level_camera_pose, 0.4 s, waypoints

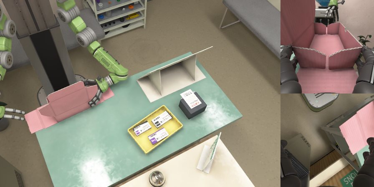R -702 1368 678, 27 95 14, 96 -27 -1, 126, tips 18 -95 132, 18 95 133, -18 95 133, -18 -95 133. L -296 1370 848, -86 21 -47, -48 0 88, 126, tips 18 78 141, 18 -80 142, -18 -80 141, -18 80 141. Base. Camera 2266, 2 85 53, 100 -3 0
R324842420527595514596473499126t500500500i500500500m500500500r500500500 L426842462414521453452500588126t500500500i500500500m500500500r500500500 B500500500

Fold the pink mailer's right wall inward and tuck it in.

R314851423526595517595472510126m500500499 L426843462414521453452500588126t500505498i500490496m500501501r500497501
